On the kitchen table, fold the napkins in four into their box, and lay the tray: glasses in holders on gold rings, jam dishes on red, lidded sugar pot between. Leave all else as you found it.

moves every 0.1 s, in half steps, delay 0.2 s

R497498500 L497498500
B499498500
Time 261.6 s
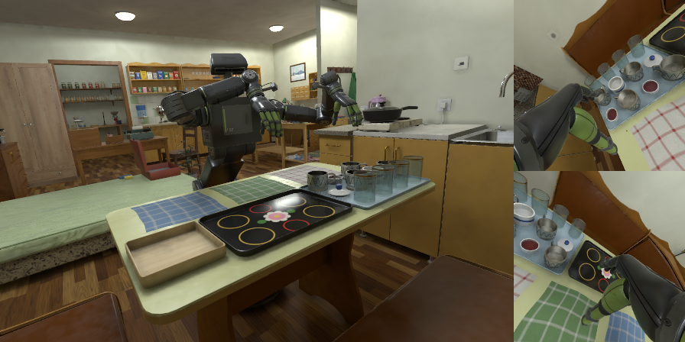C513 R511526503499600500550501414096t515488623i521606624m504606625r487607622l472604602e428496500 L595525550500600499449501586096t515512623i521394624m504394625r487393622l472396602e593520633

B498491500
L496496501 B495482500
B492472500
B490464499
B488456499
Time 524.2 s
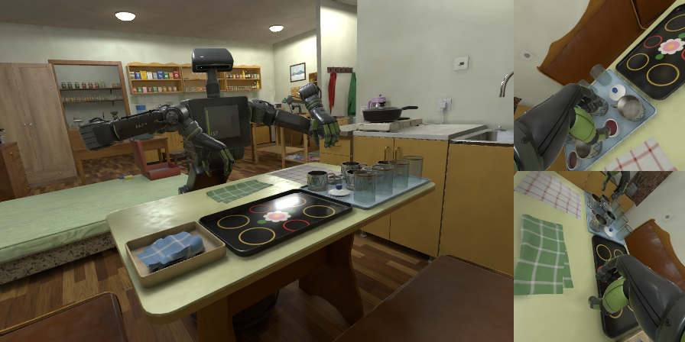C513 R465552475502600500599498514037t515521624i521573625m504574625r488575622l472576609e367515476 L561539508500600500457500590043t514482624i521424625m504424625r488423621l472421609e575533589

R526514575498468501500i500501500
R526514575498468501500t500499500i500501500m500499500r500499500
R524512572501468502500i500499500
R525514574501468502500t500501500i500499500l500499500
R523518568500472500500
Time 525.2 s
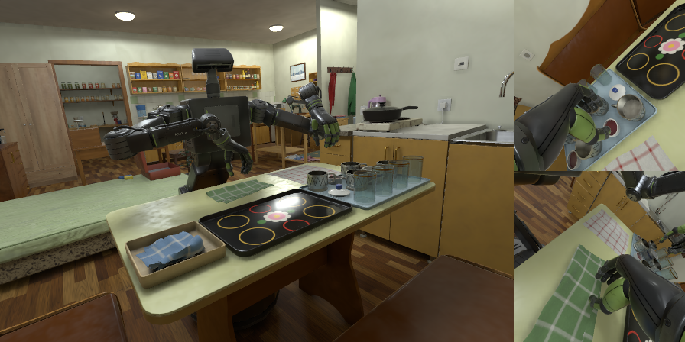C513 R477563510500600500578500562036t515522624i521573625m504573625r488573622l472575609e390523468 L561539508500600500457500590043t514482624i521424625m504424625r488423621l472421609e575534589

R502518514500494500500
R501512510
hold
hold
hold
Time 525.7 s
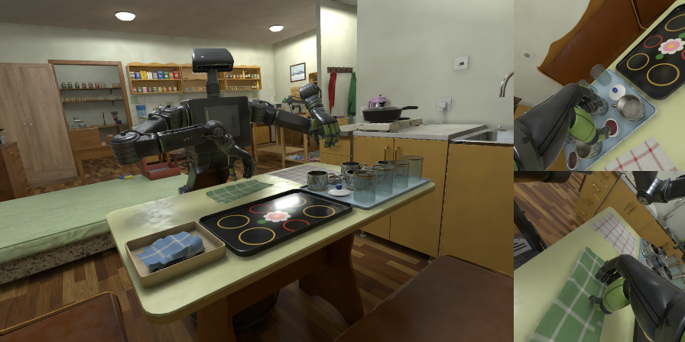C513 R478568513499600500575500566036t515522624i521573625m504573625r488573622l472575609e393526468 L561539508500600500457500590043t514482624i521424625m504424625r488423621l472421609e575534589

hold
hold
R497498500
hold
R497498500
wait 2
R500502500
R498506501
R497512500
R497518500
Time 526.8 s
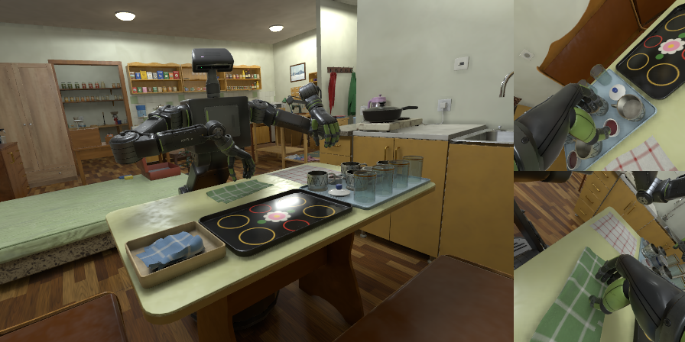C513 R478568513499600500575500566036t515522624i521573625m504573625r488573622l472575609e393526468 L561539508500600500457500590043t514482624i521424625m504424625r488423621l472421609e575534589

R497526500
R498528501
R497526500499500498500
R497522503
R496514501
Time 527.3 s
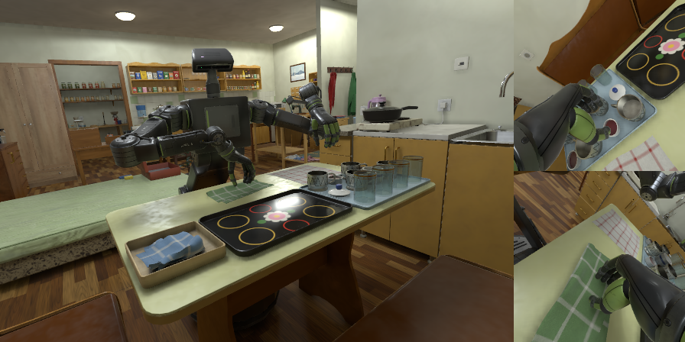C513 R478574513499600500575500566036t515522624i521573625m504573625r488573622l472575609e392529469 L561539508500600500457500590043t514482624i521424625m504424625r488423621l472421609e575534589

R498508501
hold
hold
hold
R497502500
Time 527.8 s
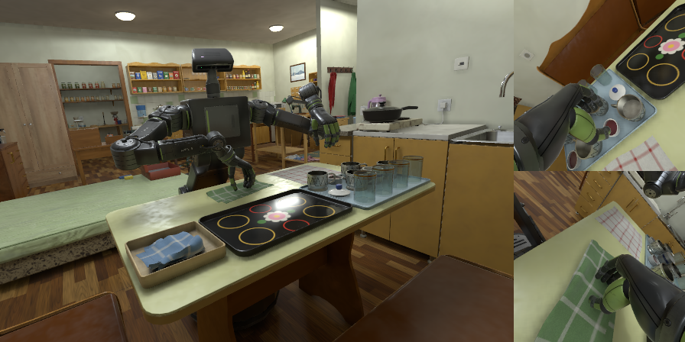C513 R478578513500600500575500566036t515522624i521573625m504573625r488573622l472575609e391531470 L561539508500600500457500590043t514482624i521424625m504424625r488423621l472421609e575534589

R497506500
R498510501
R498510501
R497512500
R497510500
R497506500
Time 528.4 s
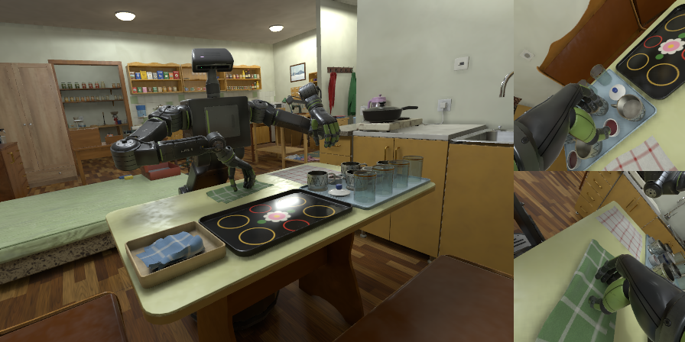C513 R478578513500600500575500566036t515521624i521572625m504572625r488573622l472575609e391532470 L561539509500600500457500590043t514482624i521424625m504424625r488423621l472421609e575534589

hold
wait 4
R497504500t500505500i500496500m500496500r500495500l501495500
hold
R497506500i500495500m500495500r500495500l500495500
Rt500505500i500495500m500496500r500495500l500495500
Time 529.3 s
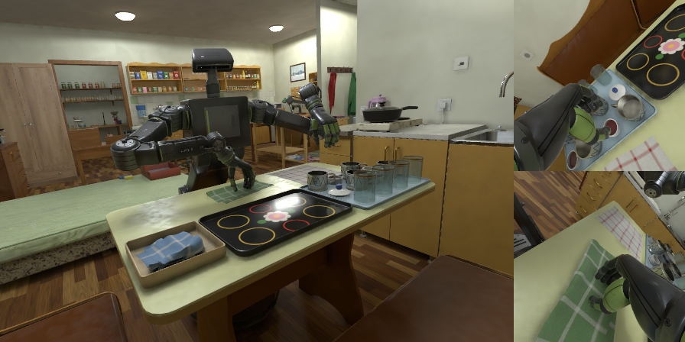C513 R478578513500600500575500566031t515523624i521570625m504570625r488569622l473571609e391532470 L561539509500600500457500590043t514482624i521424625m504424625r488423621l472421609e575534589

Rt500505500m500496500r500495500l500495500
Rt500505500i500495500m500495500r500495500l500495500
Rt500506500i500495500m500495500r500495500l500495500
R498504501t500506500i500495500m500495500r500495500l500494500
Rt500507499i500494500m500495500r500495500l500494500
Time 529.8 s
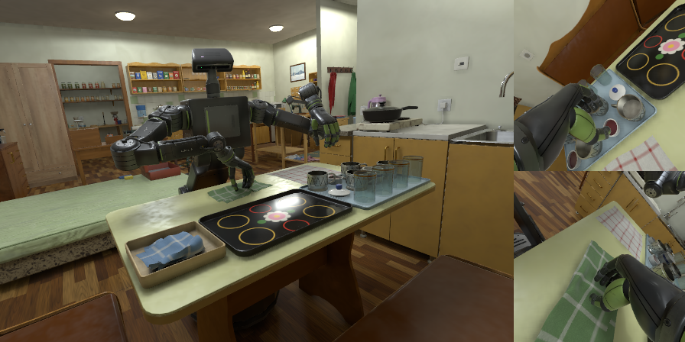C513 R478578513500600500575500566023t515526625i521565626m504564625r488563622l472565609e391531470 L561539509500600500457500590043t514482624i521424625m504424625r488423621l472421609e575534589

R498506501t501507499i500494500m500495500r500495500l500494500
Rt501507499i500494499m500495500r500495500l500494500
Ri500494500m500495500r500495500l500494500
Rt500505500i500494500m500495500r500495500l500494500
Rt500505500i500495500m500495500r500495500l501495500
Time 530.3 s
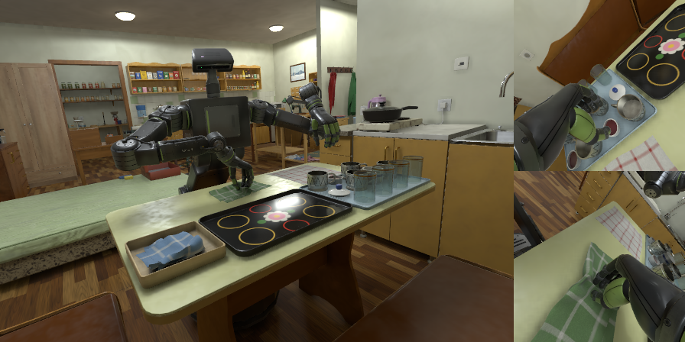C513 R478578513500600500575500566008t515533624i521557625m504557625r488555622l472555610e391532470 L561539509500600500457500590043t514482624i521424625m504424625r488423621l472421609e575534589

Rt500505500i500493499m500494500r500495500
R496506498t500507500i500494499m500494500r500496500
Rt500503499m500498499
Rt500511497i500495498m500497498
R497506500t501518494i499490496m501494497
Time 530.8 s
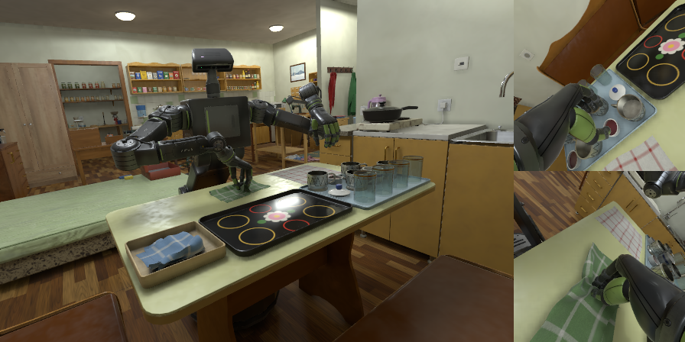C513 R478578513501600500575500566000t515536626i521551626m504551626r488548622l473549610e391531470 L561539509500600500457500590043t514482624i521424625m504424625r488423621l472421609e575534589

R497504500t502523492i499488495m501493497
hold
hold
R497506503
hold
